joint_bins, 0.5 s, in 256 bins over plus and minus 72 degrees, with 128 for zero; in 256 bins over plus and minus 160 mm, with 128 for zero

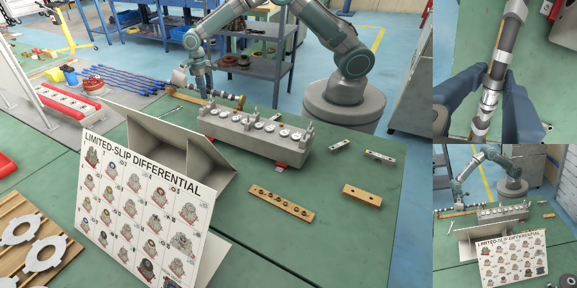R joints 62 43 79 5 64 25, 342 -538 62, 1 13 -99, 100 2 1, 34. Torso joints 83. Base. Camera 1151 114 633, -61 -46 -64, -56 83 -7

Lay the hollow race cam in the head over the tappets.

126 119 129 128 134 131 1 128 128 128 128
